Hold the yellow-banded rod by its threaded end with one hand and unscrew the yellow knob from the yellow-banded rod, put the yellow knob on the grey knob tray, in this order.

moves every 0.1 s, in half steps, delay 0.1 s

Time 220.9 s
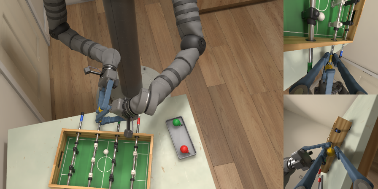C559 R450769390491500400438578506027e389774504 L448769381426567507434426506008e541739445

R500500498515500647500
R500500498514500649500
R500500498514500649500e468474442
R500500498515500647500e471470438
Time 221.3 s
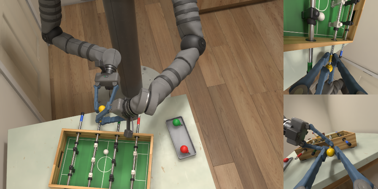C559 R450769390491500400400500509027e383771495 L448769381426567507433426506008e541739445

R500500498515500647500
R500500498514500638500
R500500498511500599500
hold
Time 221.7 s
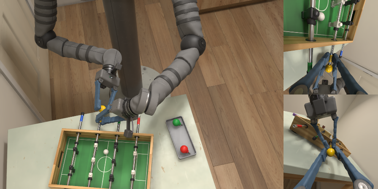C559 R450769390491500400437422506027e378766485 L448769381426567507434426506008e541739445

hold
hold
hold
R500500498495500450510
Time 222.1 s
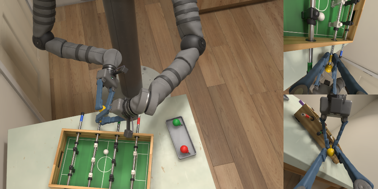C559 R450769390491500400456410504027e377765483 L448769381426567507434426506008e541739445

R500500498491500402509
R500500500487500364500e519528551
R500500500485500353500e523526552
R500500502485500353500
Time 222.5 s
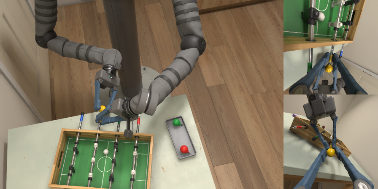C559 R450769390491500400421440507037e379768488 L448769381426567507434426506008e541739445

R502500502485500353500
R500500502485500353500
R500500500485500353500
R500500500485500353500e535518553
